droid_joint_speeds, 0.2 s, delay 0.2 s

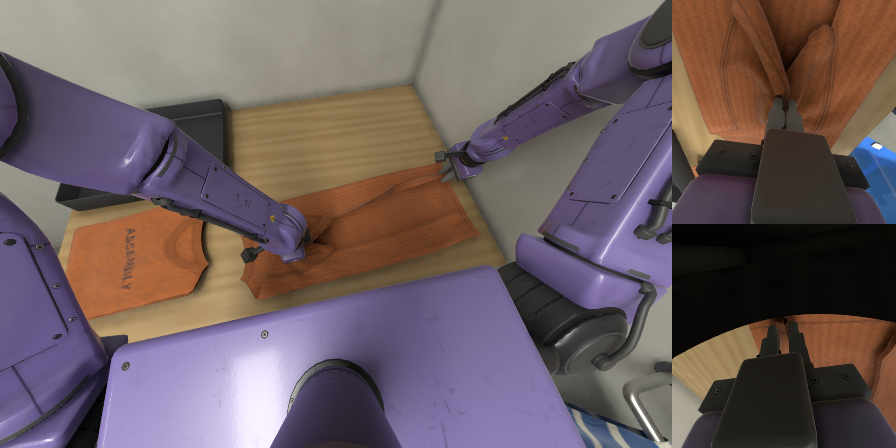R joints 140 25 -20 110 17 -15 45, 461 -446 832, 24 0 -97, -97 -6 -24, 17. L joints 145 -9 40 135 -74 -25 35, 315 52 850, 18 0 -98, -98 -6 -18, 7. Torso joints 731. Base. Head -12 66. Camera 108 -12 1424, 40 -8 -91, -21 -98 0

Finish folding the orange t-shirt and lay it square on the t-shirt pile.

[0.13, -0.26, -0.14, 0.07, 0.06, -0.40, 0.17, 0.65, -0.09, 0.38, 0.18, 0.03, 0.61, -0.40, -0.41, 0.64, 0.000, 0.000, 0.000, 0.00, 0.00, 0.00]
